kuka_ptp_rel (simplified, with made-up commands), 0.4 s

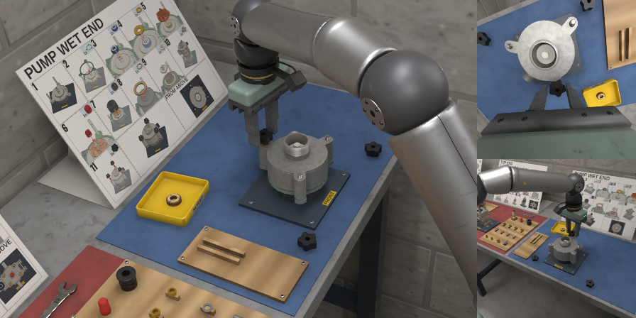R joints 11 33 -23 74 12 76 159, 572 -245 977, 0 0 -100, 22 98 0, 37. Torso joints 405. Camera 71 607 1714, 43 -65 -62, -87 -49 -8

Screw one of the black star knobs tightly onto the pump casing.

PTP_REL {A1 6.67, A2 -1.18, A3 10.95, A4 0.23, A5 -6.36, A6 -0.87, A7 -43.09}
